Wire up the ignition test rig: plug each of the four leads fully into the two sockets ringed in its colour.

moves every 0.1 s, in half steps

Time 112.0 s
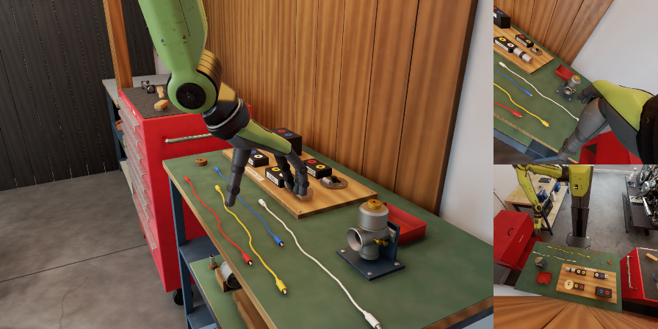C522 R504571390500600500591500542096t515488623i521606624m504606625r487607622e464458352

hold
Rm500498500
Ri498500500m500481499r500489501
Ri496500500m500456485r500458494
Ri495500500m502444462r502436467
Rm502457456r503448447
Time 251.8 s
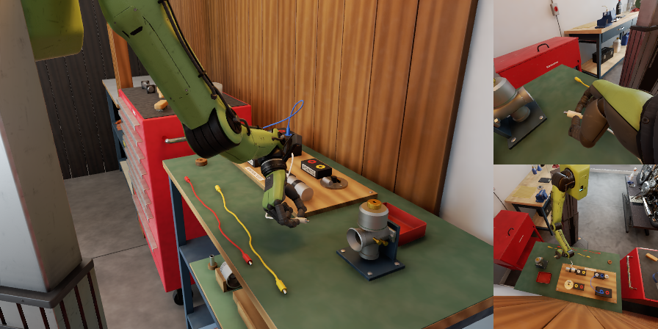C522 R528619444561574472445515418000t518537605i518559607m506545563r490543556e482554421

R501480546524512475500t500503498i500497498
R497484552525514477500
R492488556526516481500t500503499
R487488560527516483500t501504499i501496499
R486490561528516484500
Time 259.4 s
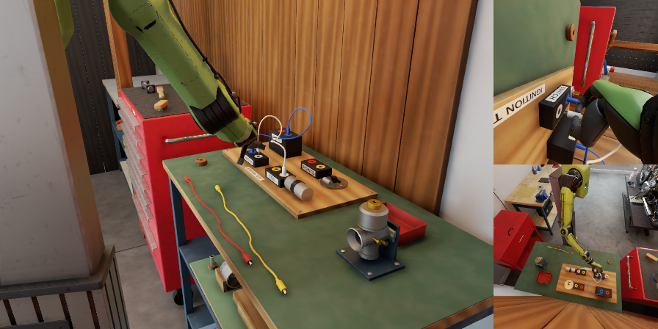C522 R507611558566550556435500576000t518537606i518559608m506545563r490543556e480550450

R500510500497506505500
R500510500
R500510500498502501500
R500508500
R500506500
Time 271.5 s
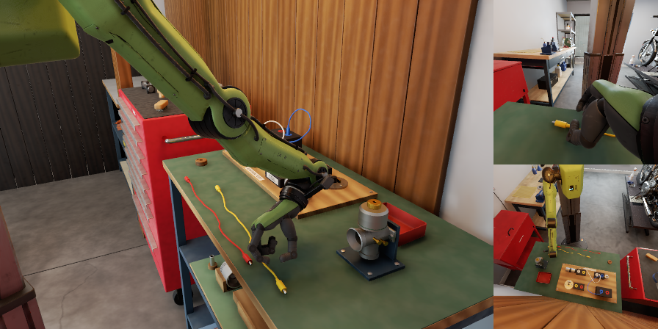C522 R510623408504583444406483469010t518529606i518565607m506544574r490540566e486544415

R500510497509490505500
hold
hold
hold
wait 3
R502504490500500497500
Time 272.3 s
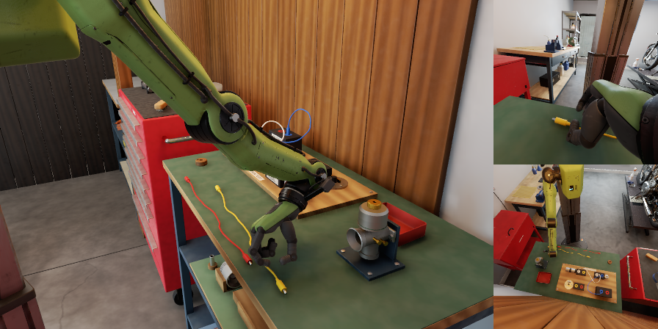C522 R510624408504584447407483466010t518529606i518565607m506544574r490540566e484546413

R505510481
R505516472501500494500
R505522472502500490500
R505526475503500485500
R504526483504500483500t500501500
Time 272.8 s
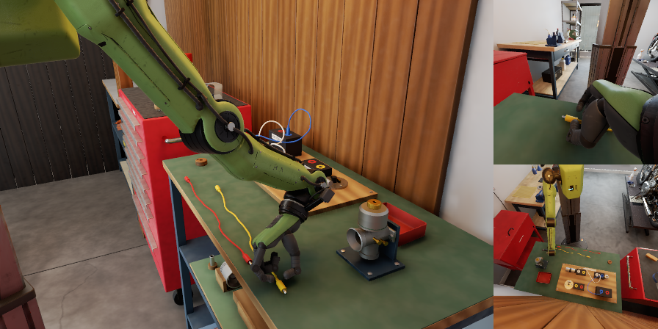C522 R512629401512584448406492466010t518529606i518565607m506544574r490540566e482548408

R501524489506500485500t500503499i500497499
R501520494505500488500t500501500i500498500
R502512499504500492500t500504499i500496499r500500499
Rt500499501i500501501r500500501
Rt500502500i500497500r500500499
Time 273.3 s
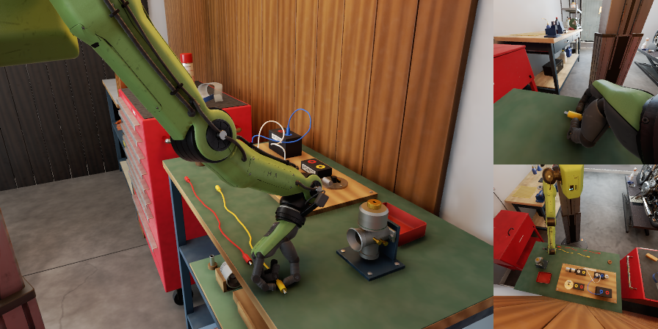C522 R512632400518585450406500466006t518532605i518563607m506544574r490540566e479551404

Rt500505498i501494498m500500497r500500497
Rt501509496i502490496
Rt501510496i502491496m500500497r500500497
Rt501509497i502492497m500500497r500500497
Ri501492497m500500497
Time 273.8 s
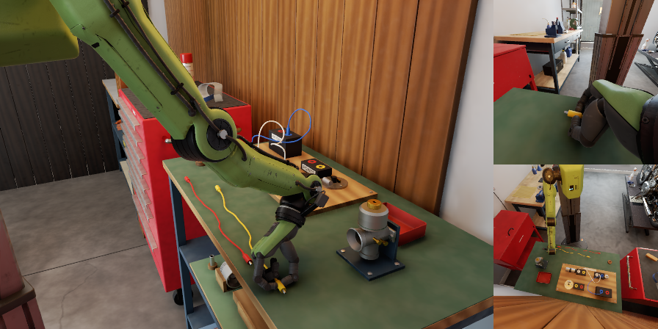C522 R512632401518585450406500465000t518537605i520559607m506544569r490541562e480551405

Rt501509496i501491496m500500497r500500497
Ri501490495m500500497r500501497
Rm500500497
R499494498497500505500m500500497r500501497
R499484498493502511500
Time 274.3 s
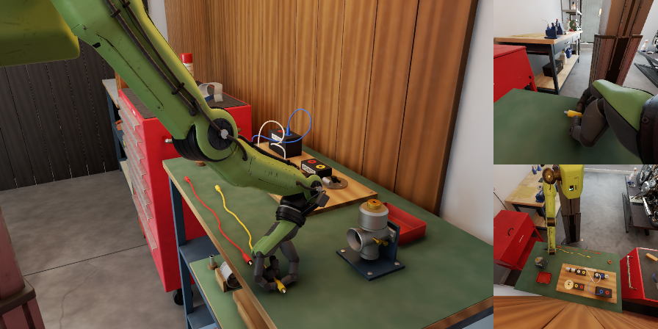C522 R512631400516585449406497466000t518537605i519559607m506544565r490542558e480551405

R500470497488508510500t501507497i501492496m500501498r500501498
R500462503483514504500t500504498i500495498m500501498r500501498
R500452528481522495500t500503499i500496498
R502450558481526487500r500501499
R504456577486524477500
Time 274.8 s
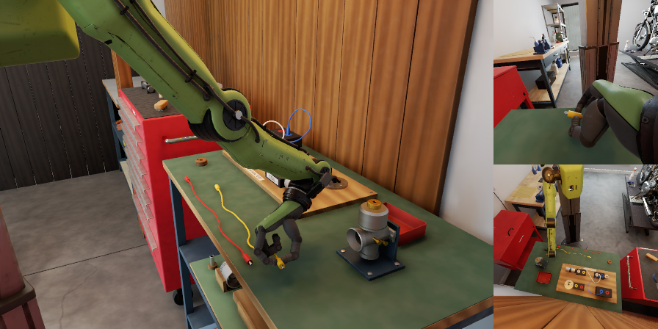C522 R512620407509576436402496482000t518536605i519559607m506545563r490543555e486545413

R502468581490522472500t500504498i500495498
R501478580496520467500
R501482577500518466500
R503486573506518466500
R508488569509518467500
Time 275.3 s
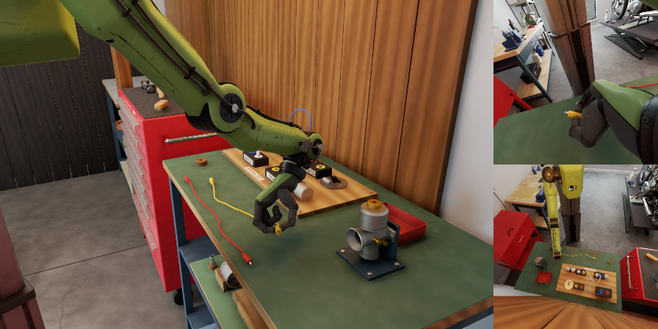C522 R514615427519571433403525500000t517536605i518558607m506545563r490543555e483543421

R513488562512516467500
R515486553513516469500
R522484542514516467500
R528482531514516467500
R532482523514514470500
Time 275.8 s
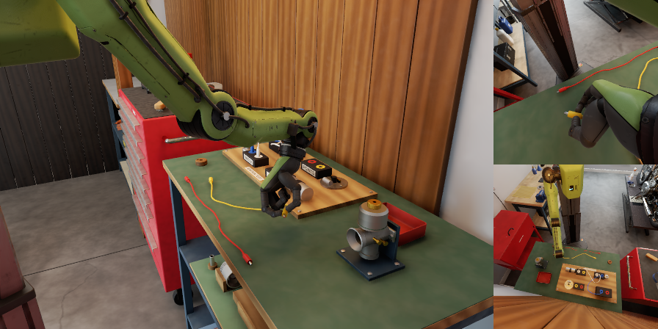C522 R520611439530572437416551518000t517536605i518558607m506545563r490543555e479546420

R531480519514512473500
R524484514514510476500
R519488510510506481500
R511492504505504491500
hold
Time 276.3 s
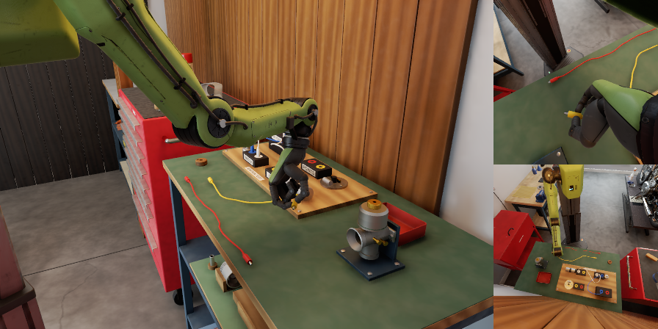C522 R525607442537572441426561528000t517536605i518558607m506545563r490543555e478548416

hold
hold
hold
B498500505
B495500516
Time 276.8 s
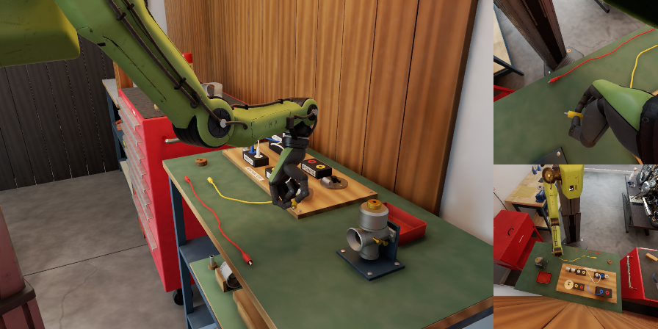C522 R525607442538572441426561527000t517536605i518558607m506545563r490543555e478548416

B490500530
R497498503502498499500 B486499544
B482499555
B480499564
R500500500 B477499570
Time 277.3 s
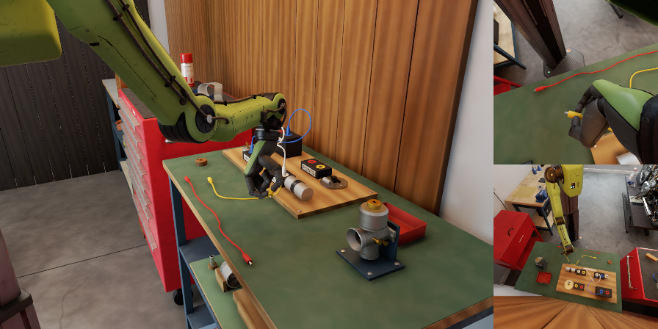C522 R510607459548572450422561513000t517536605i518558607m506545563r490543555e470548423

B476498576
B474498580
R497498500500500500500 B475498578
B476498574
B478498569
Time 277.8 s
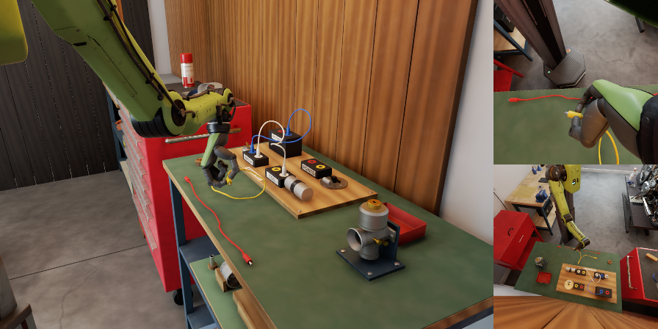C522 R483607478560572466422561491000t517536605i518558607m506545563r490543555e454548433

R501502502 B480499562
B483499552
B487499541
R500500500 B491499529
B496500514
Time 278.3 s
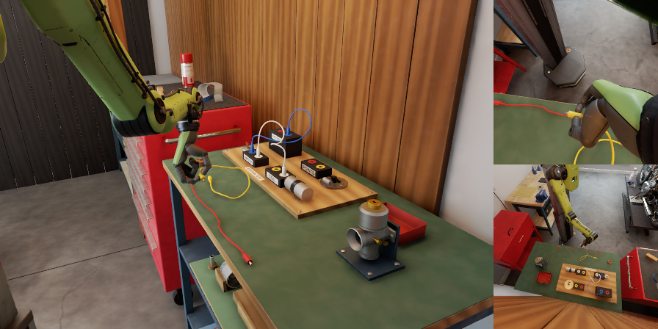C522 R466607484565572475424561479000t517536605i518558607m506545563r490543555e443548436

R503502500
hold
hold
hold
hold
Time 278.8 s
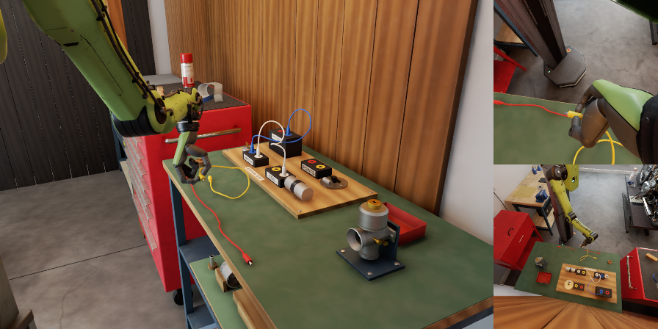C522 R466608485565572475424561479000t517536605i518558607m506545563r490543555e443548436

hold
hold
R517492504506506495500
R533482509512512490500
R550472513516516484500
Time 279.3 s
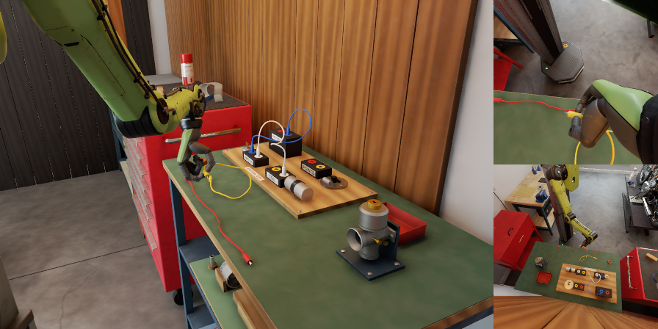C522 R471605486567570476426566487000t517536605i518558607m506545563r490543555e445549435

R557466515518518485500
R561462517522520482500
R562460516523522481500
R566458513525522480500
R564458512525522480500
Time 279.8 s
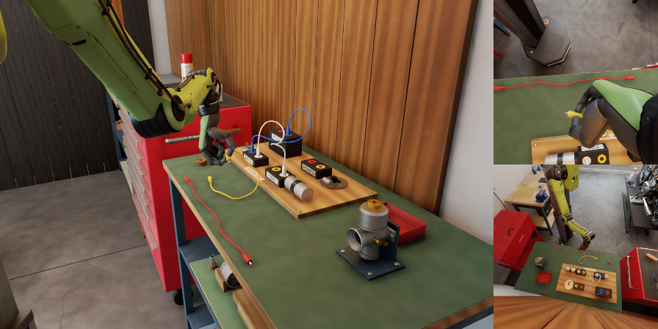C522 R487595490574563476438578514000t517536605i518558607m506545563r490543555e453548432

R563456510526522481500
R563454510526522481500
R565452509526522481500
R563452507524520482500
R559454506524520482500
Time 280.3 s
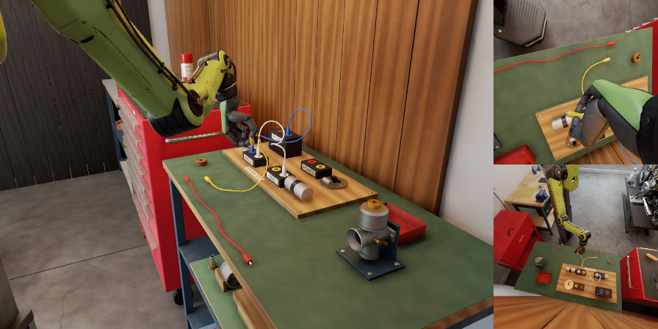C522 R503582492579556474457580542000t517536605i518558607m506545563r490543555e463546428

R554458502524518485500
R545464501520514486500
R536470499515512490500
R518482500
hold
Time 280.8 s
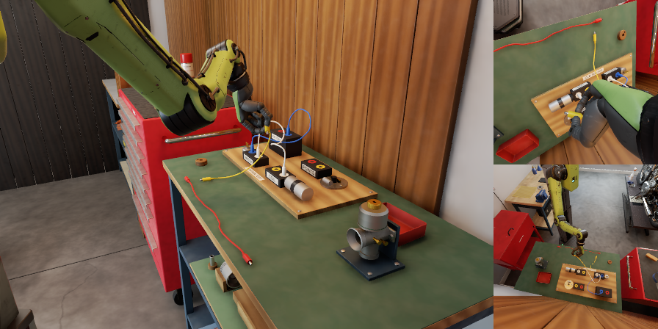C522 R512575493580553473469576557000t517536605i518558607m506545563r490543555e470543425

R500500500
hold
hold
hold
hold
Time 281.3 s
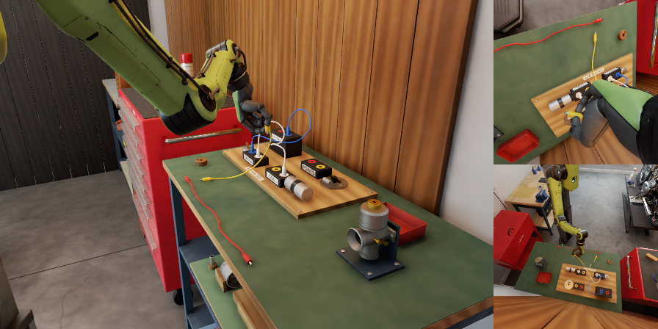C522 R512575493581553473469576557000t517536605i518558607m506545563r490543555e470543425

hold
hold
hold
B497500509
B492500526
